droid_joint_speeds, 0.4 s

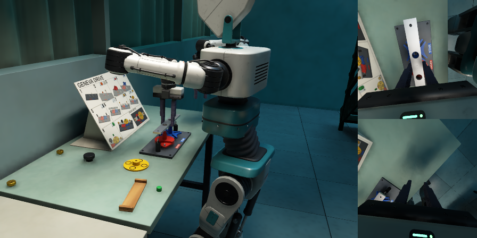R joints 112 60 -98 137 -74 90 -59, 299 -212 167, 0 0 -100, -70 -71 0, 42. L joints 101 32 -100 130 94 -81 20, 304 95 102, 0 0 -100, -97 -24 0, 35. Torso joints 384. Base. Camera -387 1173 541, 48 -82 -31, -86 -52 3

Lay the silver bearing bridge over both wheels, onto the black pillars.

[0.00, 0.00, 0.00, 0.00, 0.00, 0.00, 0.00, 0.67, -0.14, -0.02, -0.12, -0.01, -0.22, 0.08, 0.03, 0.81, 0.000, 0.000, 0.000, 0.000]
